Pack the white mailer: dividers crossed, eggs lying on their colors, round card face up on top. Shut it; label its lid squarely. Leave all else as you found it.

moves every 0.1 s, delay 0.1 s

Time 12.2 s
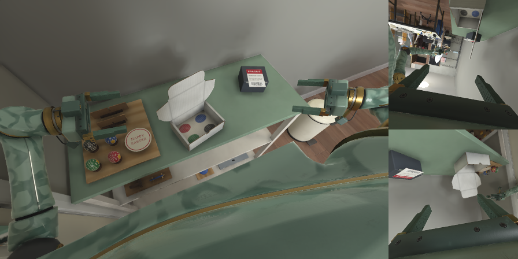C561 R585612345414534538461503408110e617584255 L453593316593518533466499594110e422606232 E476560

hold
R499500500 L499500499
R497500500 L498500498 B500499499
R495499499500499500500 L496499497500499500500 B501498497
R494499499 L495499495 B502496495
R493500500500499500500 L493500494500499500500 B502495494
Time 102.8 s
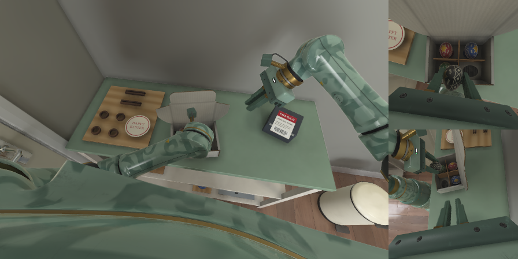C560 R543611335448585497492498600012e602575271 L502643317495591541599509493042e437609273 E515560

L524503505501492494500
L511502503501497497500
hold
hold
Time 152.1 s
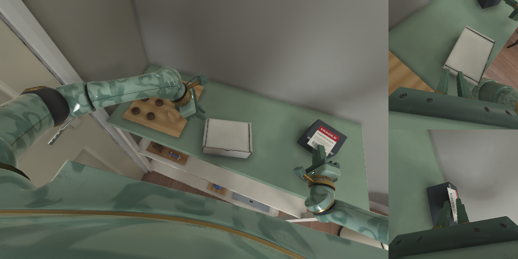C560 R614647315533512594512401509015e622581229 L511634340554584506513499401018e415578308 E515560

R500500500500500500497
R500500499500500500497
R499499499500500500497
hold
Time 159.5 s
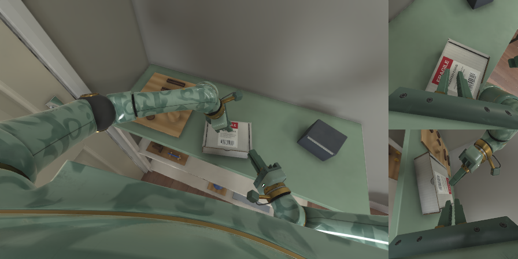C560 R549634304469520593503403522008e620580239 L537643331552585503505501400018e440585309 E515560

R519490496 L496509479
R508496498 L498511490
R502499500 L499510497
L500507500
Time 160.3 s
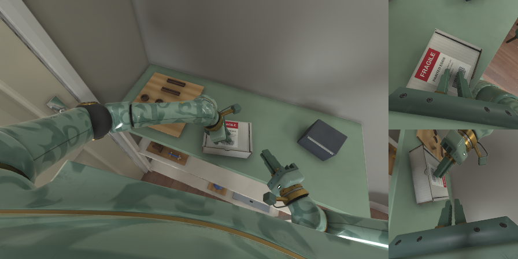C560 R556631303468520593503402522008e627573234 L536648324552585503505501400018e438588306 E515560

hold
R502498499500500500540 L500499500
R504496498500500500540 L500496500
R508494497500500500530 L499490500
R511492495 L496484501500499500500
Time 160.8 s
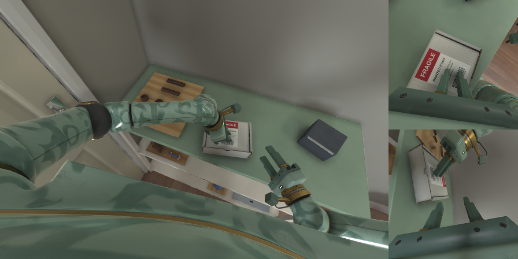C560 R557630302468520593503402522048e627572233 L536647324552585503505500400018e437588306 E515560

R514490494 L488480503500496500500
R514489494 L479478504500493500500
R513490495 L470477506500491500500
R512491495 L463476508500489500500
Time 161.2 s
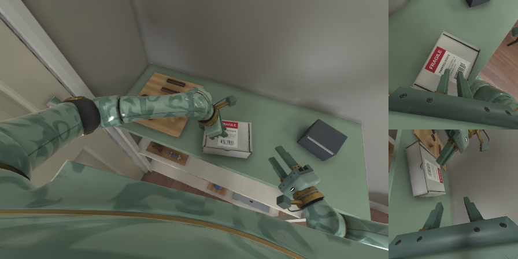C560 R563626300468520593503403522050e630567229 L529638325552585507512501401018e431586307 E515560

R509493497 L462477508500488500500
R506495498 L466480507500490500500
L475486506500493500500
L485491504500495500500
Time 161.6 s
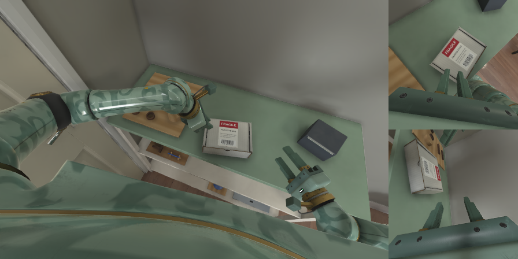C560 R567623299468520593503403522050e633563225 L514629329550585515527501404018e417581306 E515560

L493496501
hold
hold
hold
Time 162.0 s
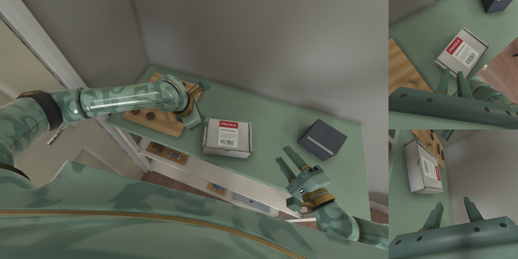C560 R567623299468520593503402522050e633563225 L511628329550585516530501405018e413579306 E515560

hold
hold
hold
hold
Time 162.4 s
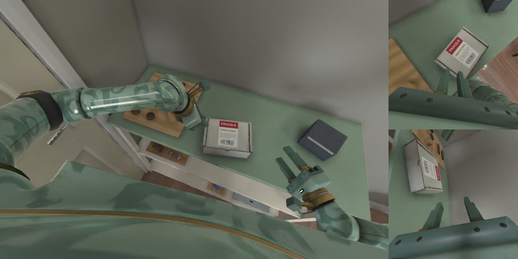C560 R567623299468520593503402522050e633563225 L511628329550585516530501405018e413579306 E515560

hold
hold
hold
hold
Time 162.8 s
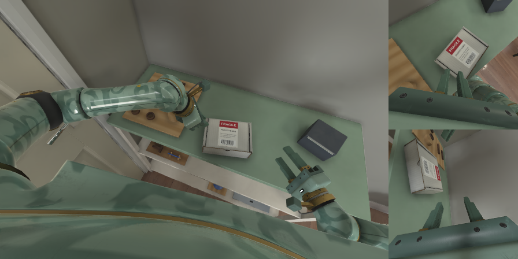C560 R567623299468520593503402522050e633563225 L511628329550585516530501405018e413579306 E515560

done
